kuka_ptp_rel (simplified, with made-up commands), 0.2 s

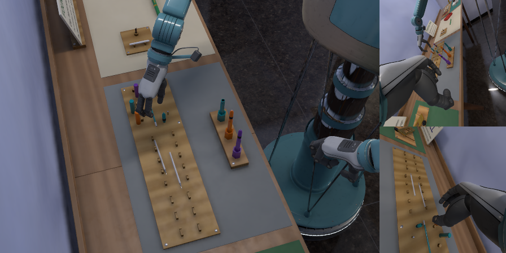R joints 26 53 -47 80 45 -35 21, 483 -383 112, -1 0 -100, 99 11 -1, 37, tips 15 21 125, 21 73 125, 4 73 125. L joints 79 37 -108 91 -69 37 126, 421 99 206, 0 0 -100, 0 100 0, 29, tips 16 -17 107, 16 -77 108, 6 -44 75. Torso joints 496. Base. Camera 1018 160 1097, -45 -35 -82, -62 79 0

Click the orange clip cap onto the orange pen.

R: PTP_REL {A1 5.18, A2 -1.26, A3 -3.98, A4 -13.72, A5 20.65, A6 5.24, A7 -23.55}
R: GRIP(37.1)
L: GRIP(29.1)
